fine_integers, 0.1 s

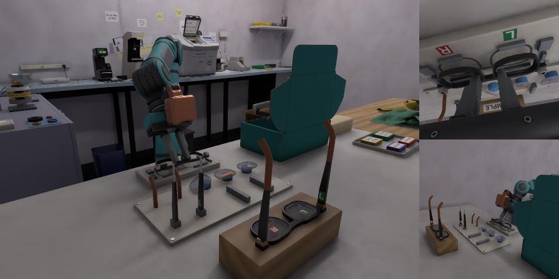R 406 -60 44, 59 13 -80, -21 98 0, 23. Camera 1012 -262 304, -86 40 -32, 43 91 0
40552,-5999,4369,-2714,24826,847,2308

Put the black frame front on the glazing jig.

40566,-5964,3911,-2710,24825,852,1783
